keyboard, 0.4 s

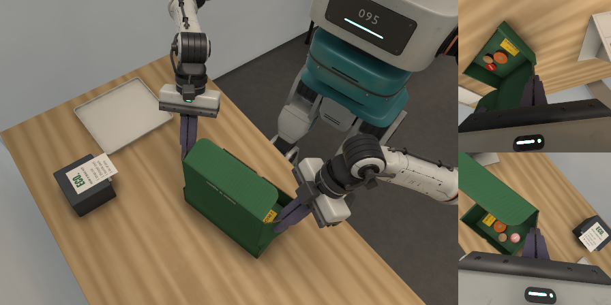R -69 757 468, -6 89 -45, -99 1 15, 2. L 140 755 293, -43 89 -14, 32 0 -95, 2. Base. Camera 947, 3 85 53, 100 -4 0

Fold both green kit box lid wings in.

R> d17 s7 e25 x2 L> a10 w16 k1 q26 x2
